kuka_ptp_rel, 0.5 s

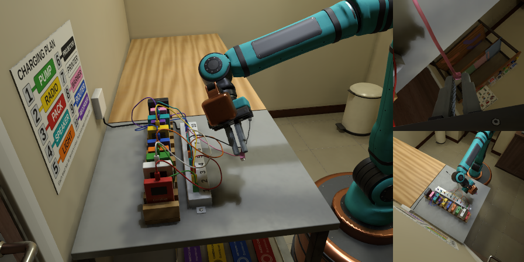R joints 1 1 108 49 87 -78, 622 163 953, -15 76 -64, -88 19 44, 11. Base. Camera 774 773 1399, -6 -85 -53, -99 10 -4

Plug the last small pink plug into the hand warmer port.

PTP_REL {A1 6.39, A2 3.72, A3 -10.11, A4 -4.28, A5 6.31, A6 35.69}
GRIP(5.5)
